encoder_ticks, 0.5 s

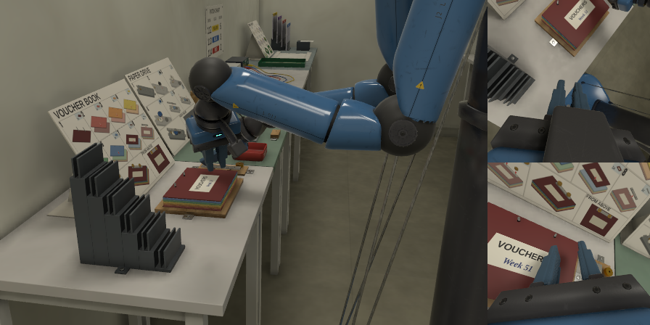R joints 20 -16 93 11 -23 128, 483 -347 95, 79 -22 -57, 15 -84 52, 32. L joints -17 5 102 31 -95 -47, 446 -18 194, 0 -53 -85, -94 -28 18, 16. Torso joints 801. Base. Camera 415 933 533, -3 -94 -34, -100 3 0
2279,1870,3111,2170,1786,3501,32,1850,2104,3208,2397,964,1512,16,801,0,0,2048

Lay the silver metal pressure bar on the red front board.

2384,1951,3125,2177,1530,3631,32,1850,2104,3208,2398,964,1512,16,801,0,0,2048
